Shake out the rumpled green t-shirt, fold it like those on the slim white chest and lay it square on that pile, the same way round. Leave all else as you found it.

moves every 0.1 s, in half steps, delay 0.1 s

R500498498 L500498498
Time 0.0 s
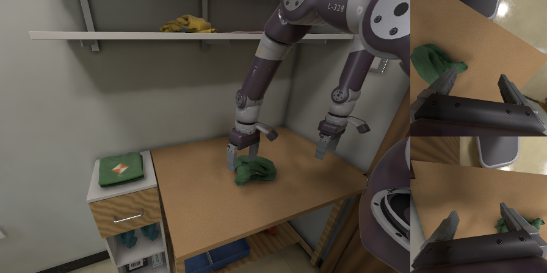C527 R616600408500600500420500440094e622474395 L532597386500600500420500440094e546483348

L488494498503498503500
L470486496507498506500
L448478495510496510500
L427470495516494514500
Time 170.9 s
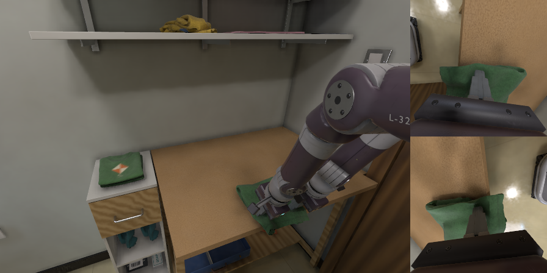C527 R577633373487592536533538414000e606519327 L546633366486592536467461586000e555518312

R500482500500498508500 L501488496505502495500
R498472498500498510500 L503478497508502493500
R497470495500498510500 L503472497508500493500
R497470497502498511500 L502470498508502491500
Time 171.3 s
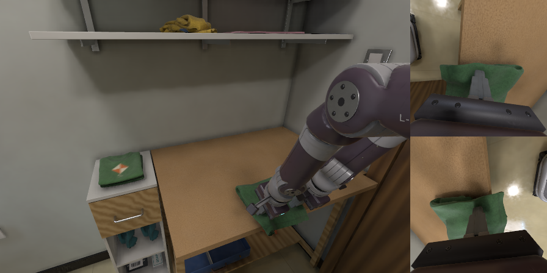C527 R577629373481591536532540414000e610516324 L546630365490591540467459585000e554517306

R498470498502498511500 L502470498508502491500
R498472498500498510500 L502472498508502493500
R498472498499498512500e506472509 L502472498508502493500e491472502
R502474490506496511500e506472501 L504474491511502496500e496482481
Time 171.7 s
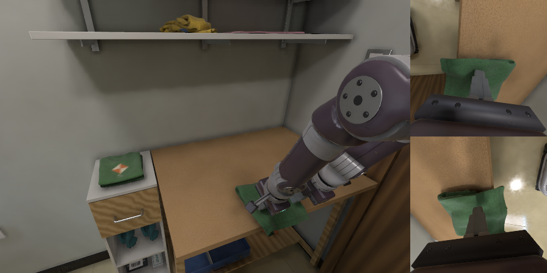C527 R576623373474590536530543415000e614512321 L547623365495589545466457583000e552513300

R507482485519494514500e517490479 L507484479522506501500e501490474
R517482479532492513500e525496460 L506482464531508509500e506488460
R523476476539492510500e520494461 L497472458537506516500e508486455
R521486470531492509500e509502475 L493480454535506520500
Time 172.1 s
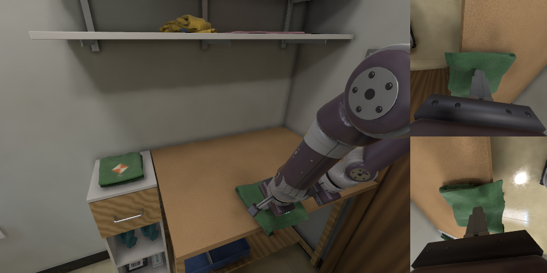C527 R577619368464582544530555422000e618511316 L550621361500584555469448579000e553511294

R511492470527492510500 L504490462528508514500
R508496473525490509500 L511496470527508510500
R507494475525490509500 L510494471525508507500
R508494473524490511500 L511492470525510507500
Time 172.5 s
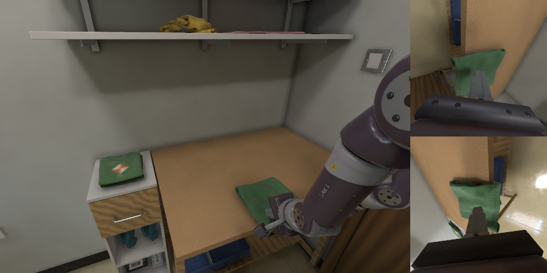C527 R580618362455569556531571437000e620513312 L550618353495569572479429567000e555513289

R508494473524490511500 L511492470527510508500
R505494475526492512500e500516498 L510496471527508508500e503526535
R505498477526496512500 L509498475527504508500
R505510478526498512500e447550540 L509508477527502508500e508554528
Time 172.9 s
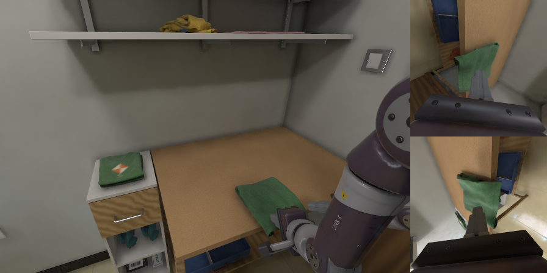C527 R581616357447554565528584453000e619518311 L552617346495554584488416553000e555519292

R505518478526500514500 L509518475529502508500
R504532480526500514500 L507530477529500506500
R507540479526500514500 L507540475527500506500
R507546479526500514500 L507546475527500508500
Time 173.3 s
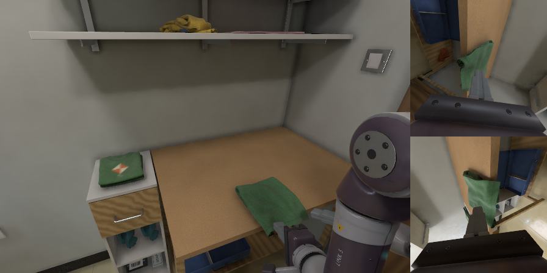C527 R582620354443538573521592468000e612530314 L553621343493538592493408537000e557531294

R507552479526500514500 L507552477529502508500
R506542483520502510500 L506542481522502505500
R502520490e464552517 L505520487e507554542
R501504494
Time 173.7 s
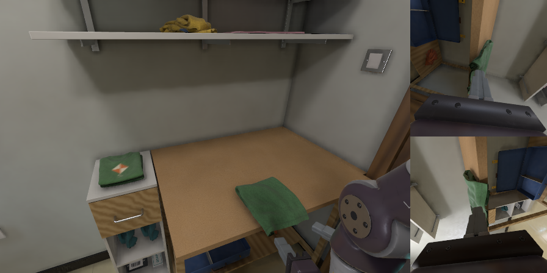C527 R583631350441518579511598486000e607554312 L554632338491519598498402519000e559554296

hold
L502498500502500500500
hold
hold
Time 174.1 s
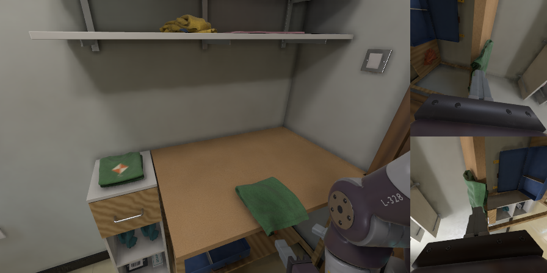C527 R584631350441518579511598486000e606554313 L554632338491518598499402518000e560555298

hold
hold
R500500500
hold
hold
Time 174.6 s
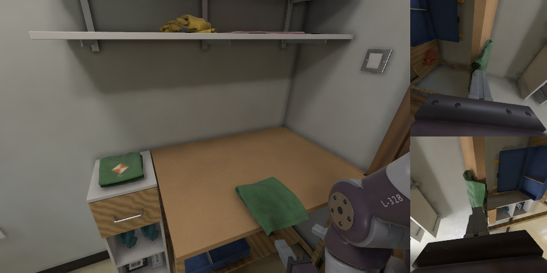C527 R583631350441518579511598486000e606554314 L554632338491518598498402518000e560555298

hold
R500502500502500500540 L500502502502500498540
R499504504503500503540 L497504503504500499540
R496506509505500505540 L493506505506500501540
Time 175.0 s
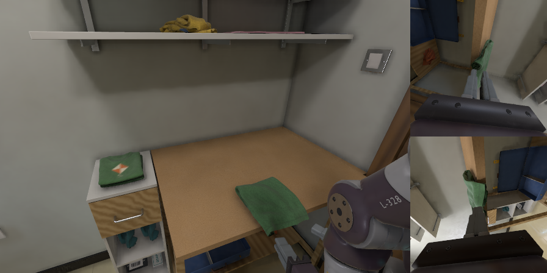C527 R583632350441517579511599487012e606555314 L554632339491517598498401517028e559556298

R496510511505500505540 L491508506508500502535
R495512513505498505535 L492510509508500500500
R495510513507498506500 L492508509508500500500
R496510511507500506500 L492508507508500502500
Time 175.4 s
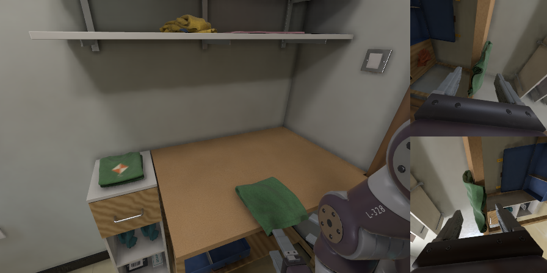C527 R582635354440510579506599492075e608561316 L551635341491511599498401511075e556562298

R496510511507500504500 L491508506508500502500
R496508509505500503500 L493506505508502502500
R497504505 L495504503
L498502500502500500500
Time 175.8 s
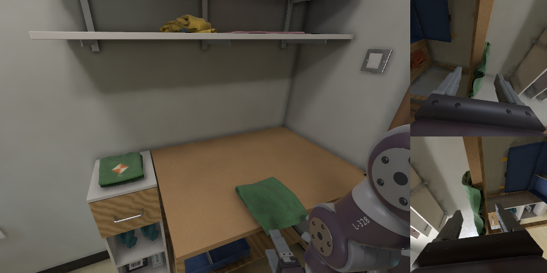C527 R581636356440505580503600496075e609565316 L550636342492506600500400506075e554566297

R502500498500500500500
hold
hold
R498498500 L500498500
R496498501 L499498504
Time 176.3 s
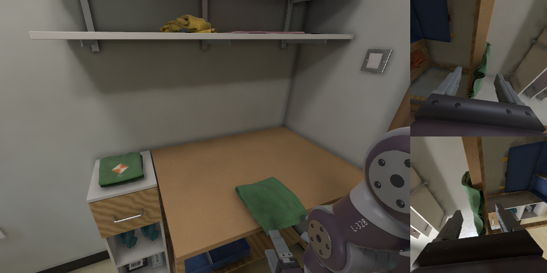C527 R581637356440505580503600496075e609566316 L550637342492505600499400505075e553567297

R493498503500502500500 L500498508
R491498502 L500498508
R489498504502502500500 L500498508
R489498504 L500498508
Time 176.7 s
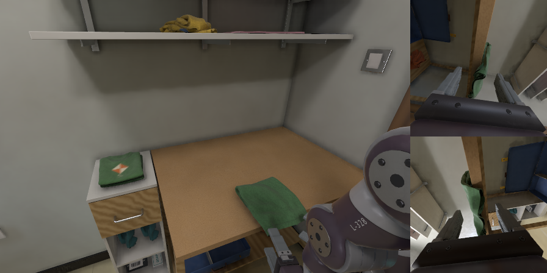C527 R579637357440506580503600495075e608566315 L550637344492505600499400505075e553566297

R491498504500502500500 L500498508
R491498504 L500498508
R491498504500502500500 L500498508
R493498505 L500498508
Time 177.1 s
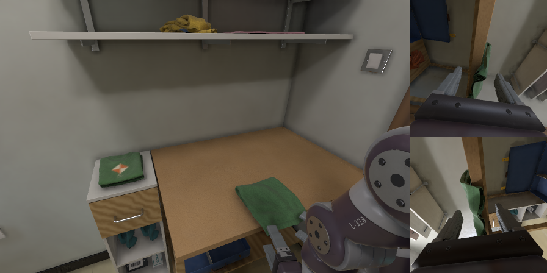C527 R577637358442505581503600496075e606566315 L549636346492505600499400505075e553566298

R491498504500502500500 L498498508
R491498504500504500500 L500498508
R493498505 L500498508
R493498505500502500500 L500496510
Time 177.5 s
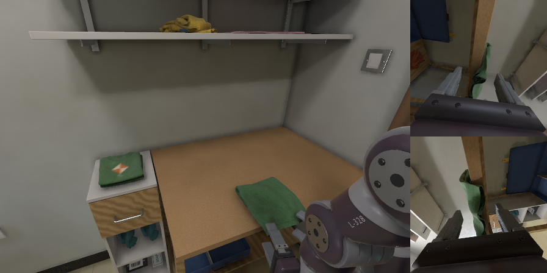C527 R574637360443505582503600496075e604565314 L549636349492505600499400505075e553566299

R492498507 L500496510
R492498507500502500500 L500496508
R495496505 L500494508
R495494505 L500494508
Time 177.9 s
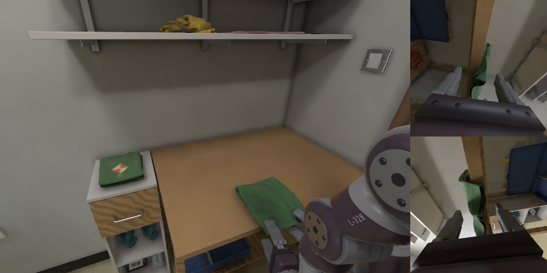C527 R573636361444505583503600496075e603565314 L549636351492505600499400505075e553565299

R495494505 L500494508
R495492505 L500492508
R495490503 L501490506
R498490502 L501490504
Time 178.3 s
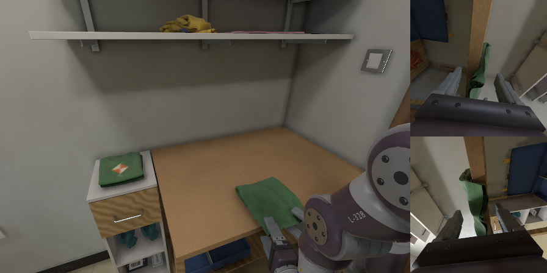C527 R571635363444505583503600496075e603564314 L549635353492505600499400505075e553563300

R500488500 L502490500
R500486498 L500488500
R501488496 L500488498
R501488496 L501490496
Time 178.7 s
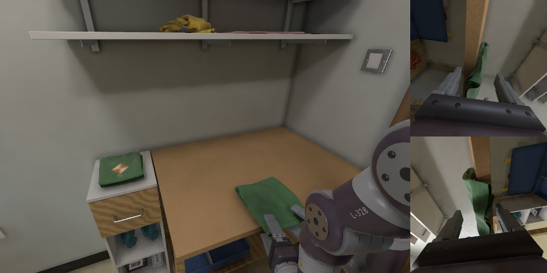C527 R571633363444505583503600496075e603561314 L549633354492505600499400505075e553561301

R503488497 L502488498
R503488497 L502488498
R503488497 L500488498
R503486497 L500486498
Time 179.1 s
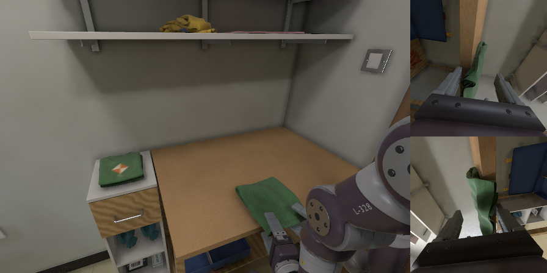C527 R572631362444505583503600496075e603559314 L549631353492505600499400505075e553559301

R500486498 L500488498
R500488500 L502488498
R500488502 L502488498
R499488504 L500488500
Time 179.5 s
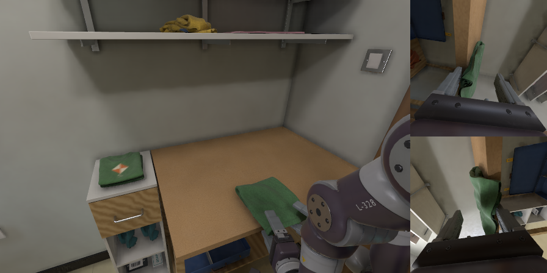C527 R572628362444505583503600496075e602557315 L549628353492505600499400505075e553557301

R499488504 L500488502
R498488502 L500488500
R498488502 L502488500
R500488502 L502486502
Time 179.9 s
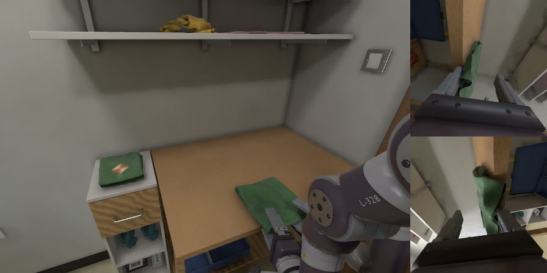C527 R571626363444505583503600496075e602554315 L549626353492505600499400505075e553554301

R500488500 L500488502
R500488498 L500488502
R500490498 L500490500
R500492500
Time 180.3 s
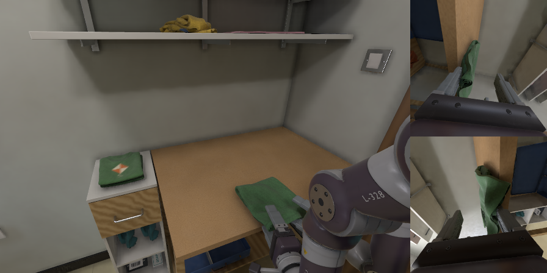C527 R571624363444505583503600496075e602553315 L549624354492505600499400505075e553553301

hold
hold
hold
R500498500 L502498502
R499498506 L503498507
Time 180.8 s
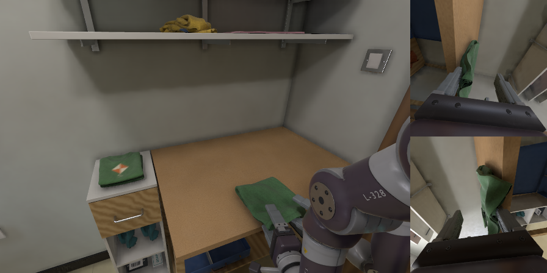C527 R571623363444505583503600496075e602552315 L549623354492505600499400505075e553552301

R498498510 L502496509
R498498510 L500496508
R498498510 L500498508
R498498510 L502498511
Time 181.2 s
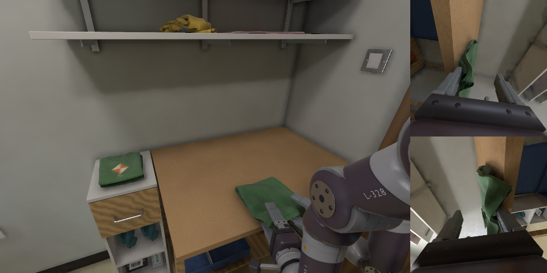C527 R570623366444505583503600496075e603552317 L549623356492505600499400505075e553552302

R496498509 L502496511
R496498509 L500496508
R499498506 L501498506
hold
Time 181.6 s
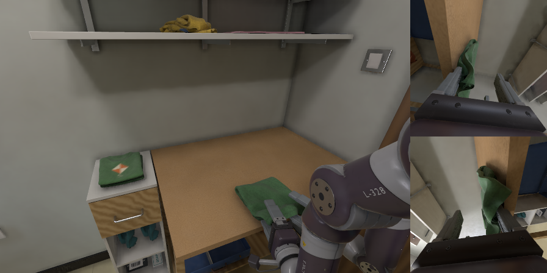C527 R569623368444505583503600496075e603552318 L549623359492505600499400505075e553551303

R500496500
hold
hold
hold
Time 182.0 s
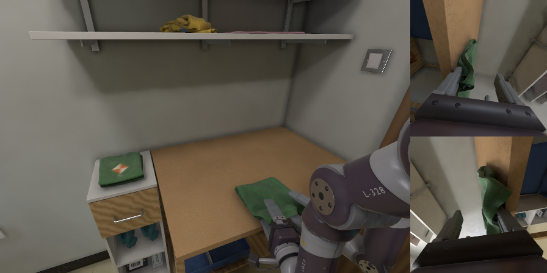C527 R569623368444505583503600496075e603552318 L549623359492505600499400505075e553551303

hold
R502500498500500500460 L500500498500498500460
R502502498500500500460 L500502498500498500460
R500506498500500500460 L502504500500500500460
R500508498500500500461 L502508498500500500465
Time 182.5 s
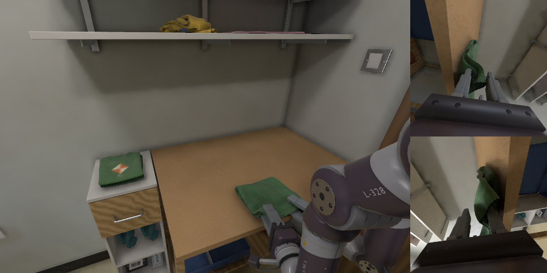C527 R569624368444505583503600496030e603552318 L549623359491505599499400505021e554552303

R500510498 L500510498
R500510498 L500508498
R502508498 L501510496
R503510497 L501510496
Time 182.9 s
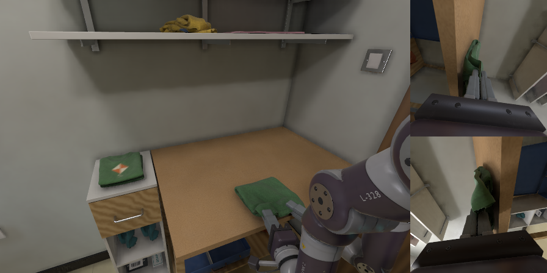C527 R569626368444505583503600496007e603555318 L549626359491505599499400505007e554555303

R501510496 L503510497
R501508496 L503510497
R503510497 L501508496
R500510498 L501508496
